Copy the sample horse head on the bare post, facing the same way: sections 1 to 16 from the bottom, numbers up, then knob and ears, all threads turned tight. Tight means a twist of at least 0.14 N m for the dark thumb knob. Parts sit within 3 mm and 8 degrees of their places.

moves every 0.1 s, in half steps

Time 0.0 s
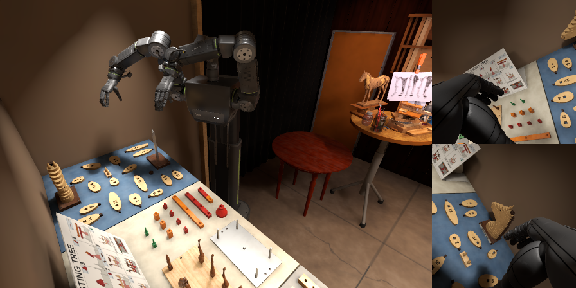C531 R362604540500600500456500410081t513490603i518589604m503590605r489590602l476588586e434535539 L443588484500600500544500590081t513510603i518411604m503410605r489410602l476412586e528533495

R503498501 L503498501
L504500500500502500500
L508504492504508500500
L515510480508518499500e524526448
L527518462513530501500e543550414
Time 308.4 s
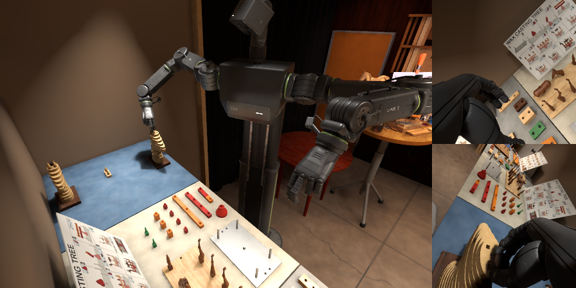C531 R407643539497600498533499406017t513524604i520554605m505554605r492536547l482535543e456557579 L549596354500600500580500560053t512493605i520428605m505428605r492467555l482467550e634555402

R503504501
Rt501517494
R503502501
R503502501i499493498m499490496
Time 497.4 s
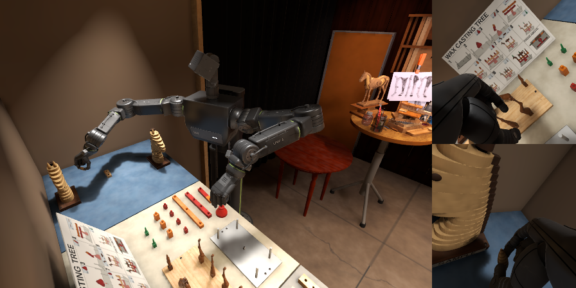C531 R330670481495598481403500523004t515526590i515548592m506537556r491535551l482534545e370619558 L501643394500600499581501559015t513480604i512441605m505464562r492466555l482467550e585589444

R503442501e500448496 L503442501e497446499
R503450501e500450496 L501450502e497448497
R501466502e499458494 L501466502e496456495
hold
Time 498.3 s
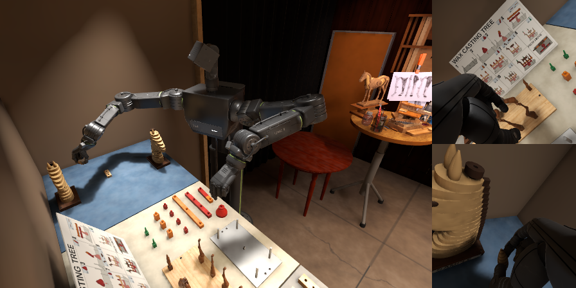C531 R330662481495598481403500524004t515526590i515548592m506537556r491535551l482534545e370610559 L501635394500600500581500559015t513480604i512441605m505464562r492466555l482467550e585580444

R503496501 B479516470
B469524454
B465527448
B468525454
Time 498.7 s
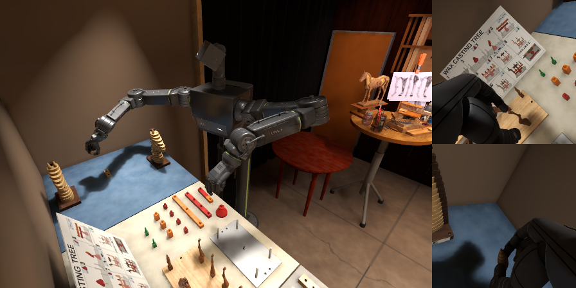C531 R338662506493598481406500534004t515526590i515548592m506537556r491535551l482534545e386609578 L497635400500600499587501550015t513480604i512441605m505464562r492466555l482467550e587580440

B479516470
hold
hold
hold
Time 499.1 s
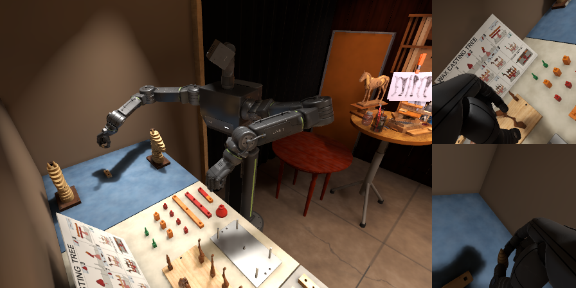C531 R343661516492598482408500539004t515526590i515548592m506537556r491535551l482534545e394610586 L497635403499600500589501545015t513480604i512441605m505464562r492466555l482467550e587579438

hold
hold
hold
hold
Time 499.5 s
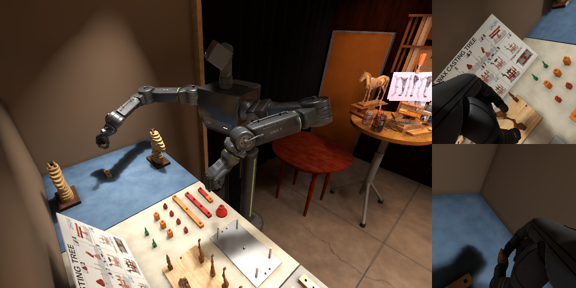C531 R342661516492598481408500539004t515526590i515548592m506537556r491535551l482534545e394609586 L496635403499600499589501545015t513480604i512441605m505464562r492466555l482467550e587580438

hold
hold
hold
hold
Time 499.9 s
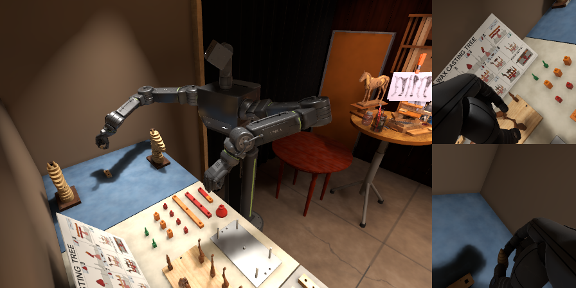C531 R342662516492598482408500539004t515526590i515548592m506537556r491535551l482534545e394610586 L496635403500600500589500545015t513480604i512441605m505464562r492466555l482467550e587580438

hold
hold
R502538499
R504576500
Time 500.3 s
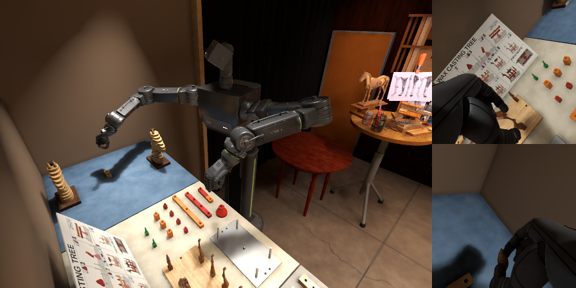C531 R342663516492598482408500539004t515526590i515548592m506537556r491535551l482534545e394610586 L496635403500600500589501545015t513480604i512441605m505464562r492466555l482467550e587580438

R504604500500502500500
R505604502
R504574500
Ri501496498m500499501
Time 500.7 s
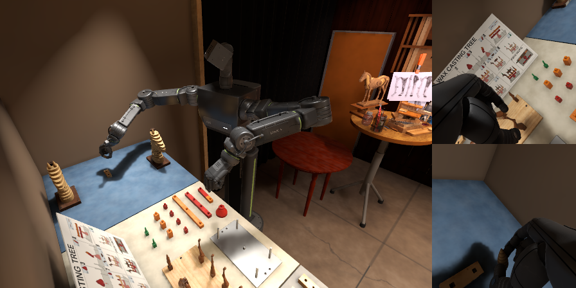C531 R342679516492598482408500540004t515526590i515548592m506537556r491535551l482534545e394615583 L496635403500600500589501545015t513480604i512441605m505464562r492466555l482467550e587580438

R503512501t500504499i501495498
Rt500503499i501496498
hold
hold
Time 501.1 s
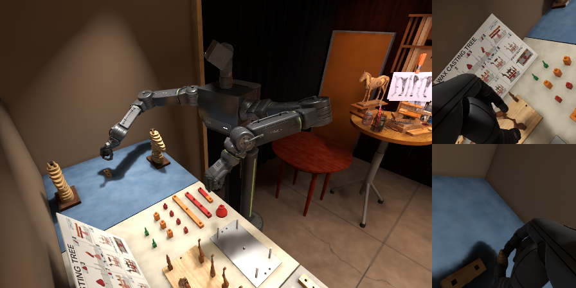C531 R343681516492598482408500540004t515526591i516548592m506536557r491535551l482534545e394616583 L496635403500600500589501545015t513480604i512441605m505464562r492466555l482467550e587580438

hold
B500500501
B501498508
B501495520
B502491535
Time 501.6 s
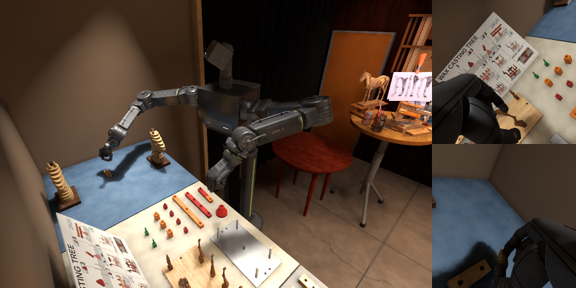C531 R343680512492598481407500538004t514526591i516548592m506536557r491535551l482534545e392616580 L499635402500600500588501547015t513480604i512441605m505464562r492466555l482467550e589580440

B503488549
B505485561
B506483570
B506481575
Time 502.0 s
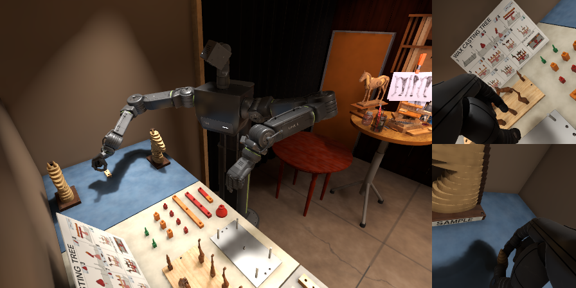C531 R345680485495598480402500522004t514526591i516548592m506536557r491535551l482534545e383616561 L517635403500600499579501561015t513480604i512441605m505464562r492466555l482467550e600580455

B506481577
B506481576
B505483571
B504485564
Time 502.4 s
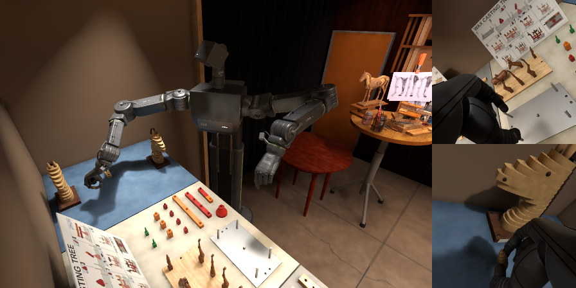C531 R355681452500598480400500501004t514526591i516548592m506536557r491535551l482534545e376616534 L540635409500600499564501577015t513480604i512441605m505464562r492466555l482467550e610580477

B504487553
B503490540
B502494525
hold
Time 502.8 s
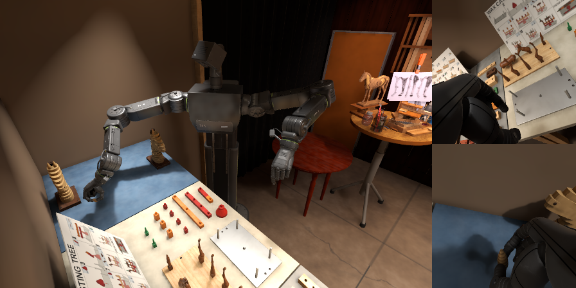C531 R363681434502598480401500488004t514526591i516548592m506536557r491535551l482534545e374616518 L553635414500600499554501584015t513480604i512441605m505464562r492466555l482467550e614580490

hold
hold
hold
hold
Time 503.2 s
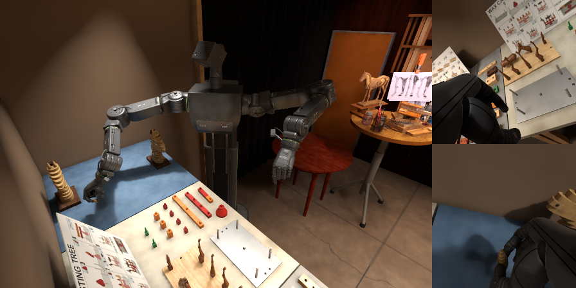C531 R364680434502598480401500488004t514526591i516548592m506536557r491535551l482534545e374616518 L553635414500600499554501584015t513480604i512441605m505464562r492466555l482467550e614580490

R499498507
R490498533500494500500
R479496568500486500500
R466496608500476500500
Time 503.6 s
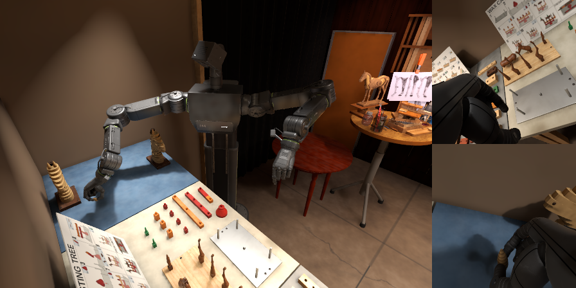C531 R362681438503598480401500485004t514526591i516548592m506536557r491535551l482534545e373615522 L553635414500600500554500584015t513480604i512441605m505464562r492466555l482467550e614580490

R456496641500468500500
R450498661500464500500
R447500669500464500500
R447500671501464497500t501504499
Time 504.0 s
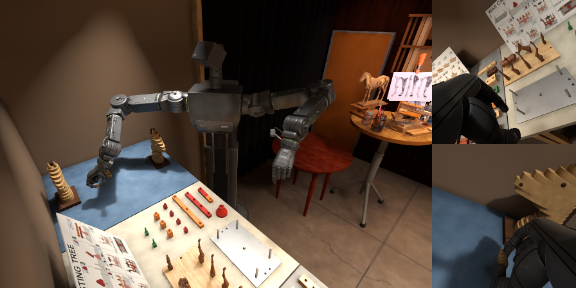C531 R355680461506598481405499468004t514526591i516548592m506536557r491535551l482534545e370609548 L553635414500600499554501584015t513480604i512441605m505464562r492466555l482467550e614580490

R447498671501462497500i501495498m500501499r500500499e533446658
R447496669501462497500t501505498m500501498r500500498l501500499
R447498671499462498500
R448500668500464500500i500495497
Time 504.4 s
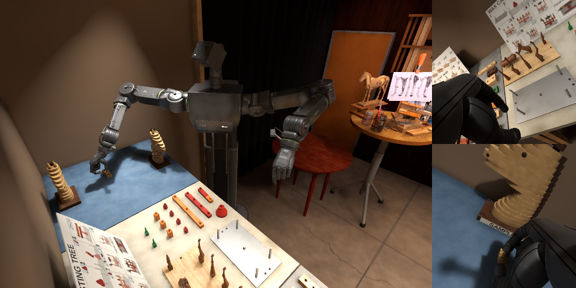C531 R346680488511598483414500448004t515526591i516548592m506537555r491535549l482534545e376600572 L553635414500600499554501584015t513480604i512441605m505464562r492466555l482467550e614579490

R451500663500466500500m500500499
R455496639500470500500
R462494610499476503500
R476494565
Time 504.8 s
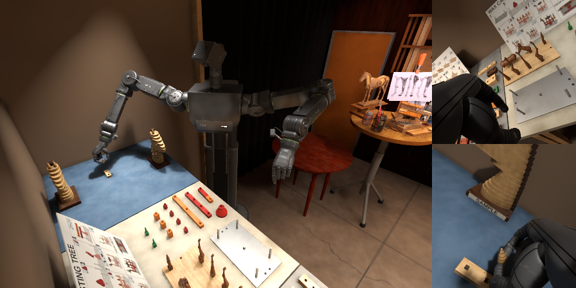C531 R338681513514598485425501434004t515526590i515548592m506537554r491535549l482534544e380583574 L553635414500600499554501584015t513480604i512441605m505464562r492466555l482467550e614579490

R489496531
hold
Rt500503499i501496498
Ri501497498m500500501
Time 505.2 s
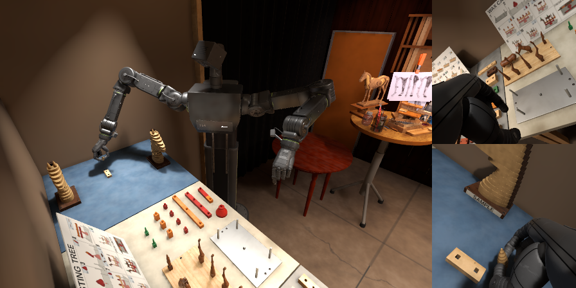C531 R337680516513598485427499432004t515526591i515548592m506537554r491535549l482534544e380579570 L553635414500600499554500584015t513480604i512441605m505464562r492466555l482467550e614579490

Rm500500502r500500501l500500501
R501504497497500493500
R501512491492500477500
R502522484488502462500
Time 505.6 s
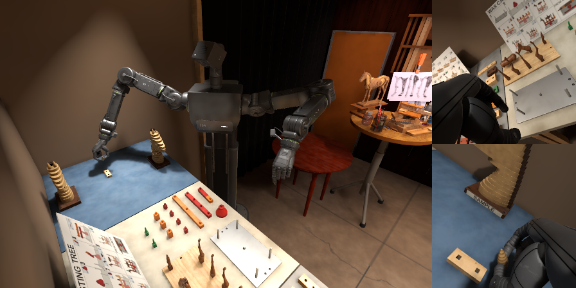C531 R337681516516597484427501432004t515526591i516548592m506537556r492535550l482534545e379578566 L553635414500600499554501584015t513480604i512441605m505464562r492466555l482467550e614579490

R506534478481504447500
R509544476481506441500
R509554485486506452500
R508560494491506469500
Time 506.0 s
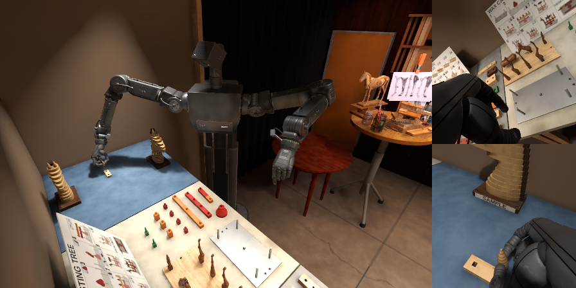C531 R338687511543586475428516433004t515526591i516548592m506537556r492535550l482534545e373584552 L553635414500600499554500584015t513480604i512441605m505464562r492466555l482467550e614579490

R504546500
R503526501
R503508501
hold
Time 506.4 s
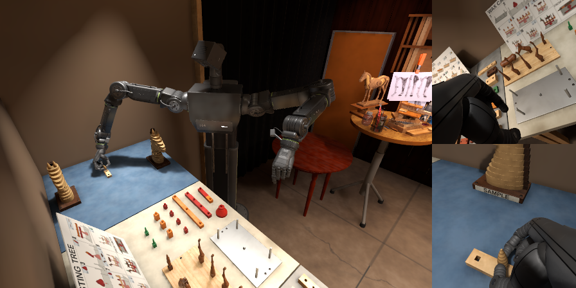C531 R339693511548583472428520434004t515526591i516548592m506537556r492535550l482534545e371591552 L553635414500600499554501584015t513480604i512441605m505464562r492466555l482467550e614579490

hold
hold
R500500500
R500502500
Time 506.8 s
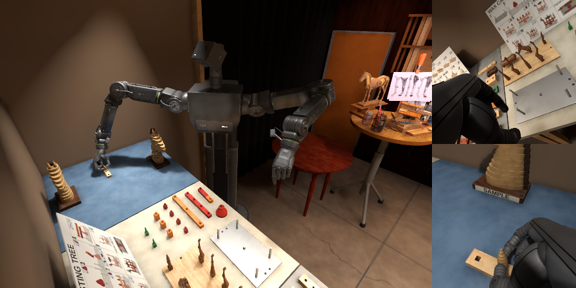C531 R339693511548583472428520434004t515526591i516548592m506537556r492535550l482534545e371591552 L553635414500600499554500584015t513480604i512441605m505464562r492466555l482467550e614579490

R500504500
R501504502
R501504502
R503504501
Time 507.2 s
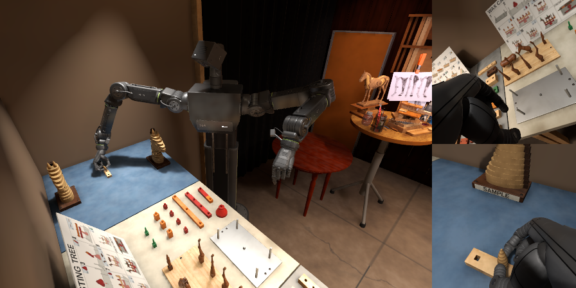C531 R339694511548583472428520434004t515526591i516548592m506537556r492535550l482534545e371592552 L553635414500600499554500584015t513480604i512441605m505464562r492466555l482467550e614579490

R502504499
R501502497
R501500497
R500500496
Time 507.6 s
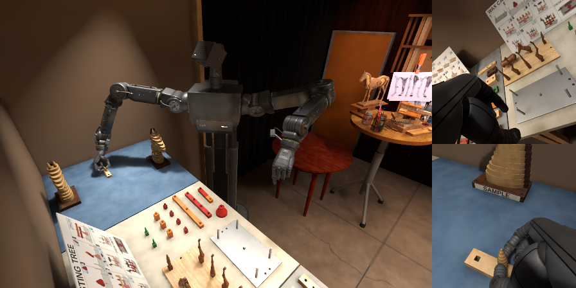C531 R339694510548583472428519434004t515526591i516548592m506537556r492535550l482534545e371593552 L553635414500600499554500584015t513480604i512441605m505464562r492466555l482467550e614579490

R502500495
R501500497498498501500
R502500499490498502500
R502500504480500504500
